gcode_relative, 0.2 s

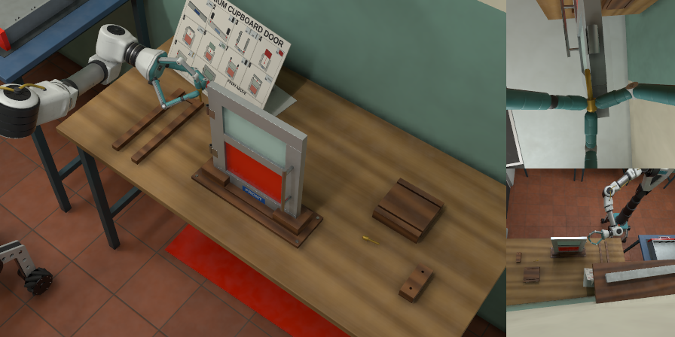R 613 -737 343, 13 -98 -15, 82 3 58, 9, tips 0 -11 168, 11 6 167, -8 5 165. Base. Camera -241 -1562 1569, 48 38 -79, 62 -78 0

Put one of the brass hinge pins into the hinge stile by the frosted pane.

G91 G1 X0.0 Y0.1 Z-0.6 A0.0 B-0.3 C0.0 S0.0
M100 (thumb) 0.0 -1.0 0.9
M100 (index) 0.8 1.1 0.5
M100 (middle) -0.7 1.0 1.1
